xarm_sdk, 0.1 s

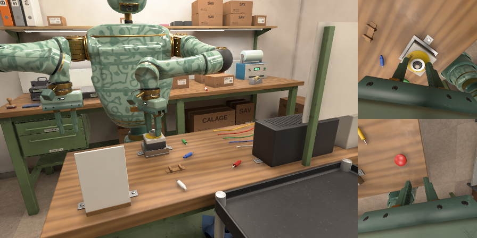R 435 -223 117, -1 -1 -100, 13 -99 1, 30. L 435 53 80, 2 2 -100, -86 -50 -2, 43. Camera 1157 4 361, -93 18 -32, 20 98 -3
right.set_servo_cartesian([435.1, -223.1, 117.4, 179.7, 0.3, 7.7])
right.set_gripper_position(232)
left.set_servo_cartesian([435.3, 52.8, 79.9, -178.7, 0.3, -59.9])
left.set_gripper_position(332)

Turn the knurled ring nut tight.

left.set_servo_cartesian([435.8, 52.7, 80.4, -179.0, -0.1, -31.4])
